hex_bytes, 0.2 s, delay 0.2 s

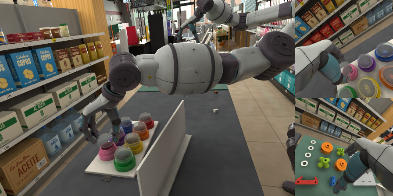R 266 130 1364, 0 100 0, -81 0 59, 119, tips 21 -14 152, 30 130 154, 6 130 155. L -179 323 539, 0 100 0, 96 0 -28, 50, tips 21 -24 153, 30 -93 154, 6 -94 154. Base. Camera 402, -4 35 94, 99 12 0

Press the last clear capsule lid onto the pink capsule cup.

80080080080080080000080080080080080080080080080080680686A7FA81B7E4B5180181580C8027F3803800800800800800800
